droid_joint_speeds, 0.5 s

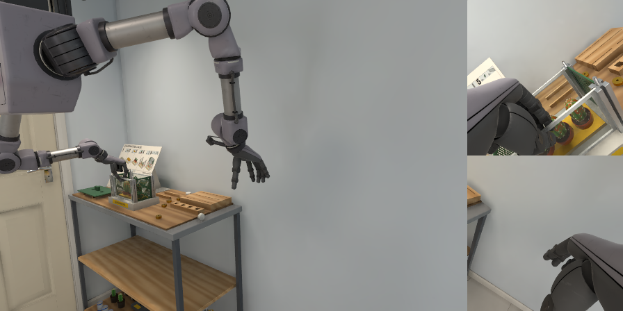R joints -65 130 103 -25 -22 153, 487 -386 218, 0 0 -100, 100 0 0, 96, tips 15 -12 123, 26 105 124, 5 106 125, -16 106 122, -40 102 103. L joints -16 26 114 19 -49 8, 438 368 149, 18 -1 -98, -98 7 -18, 0, tips 15 -39 124, 21 -55 126, 5 -54 125, -12 -43 56, -28 -40 50. Torso joints 638. Base. Camera -273 -1008 453, 74 65 -14, 66 -75 -4

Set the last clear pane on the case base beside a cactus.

[0.00, 0.00, 0.00, 0.00, 0.00, 0.00, 0.00, 0.000, 0.000, 0.000, 0.000, 0.000, 0.000, 0.000, 0.000, 0.000, 0.000, 0.000, 0.000, 0.000, 0.000, 0.000, 0.00, 0.00, 0.00, 0.00, 0.00, 0.00, 0.85, 0.000, 0.017, 0.001, 0.002, -0.017, 0.001, 0.000, -0.016, 0.001, 0.000, 0.002, 0.010, 0.000, 0.003, 0.011, 0.000, 0.000, 0.000, 0.000]
